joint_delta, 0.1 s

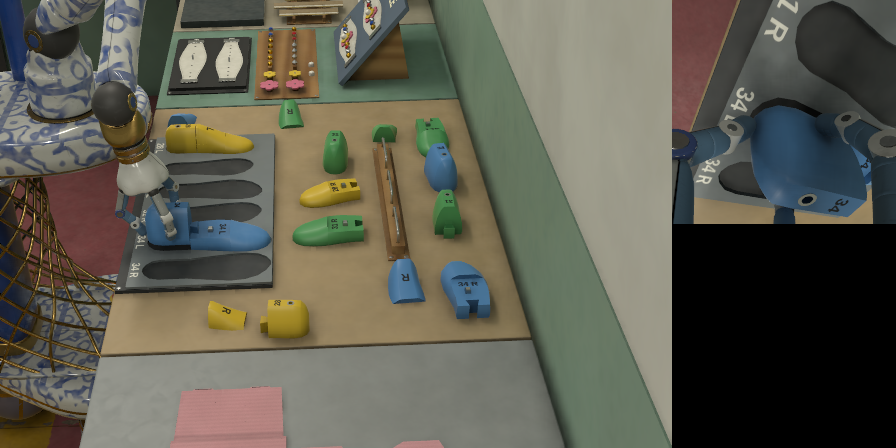R joints 31 43 -46 103 53 53 -104, 308 -424 49, 20 0 -98, 98 0 20, 56, tips 0 -34 146, 32 19 147, -32 19 146. Torso joints 487. Base. Camera 597 -1958 1078, 1 83 -56, 100 -3 -2

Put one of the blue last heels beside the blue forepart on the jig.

R505508507504511491489485t500511497i479493494m519491494
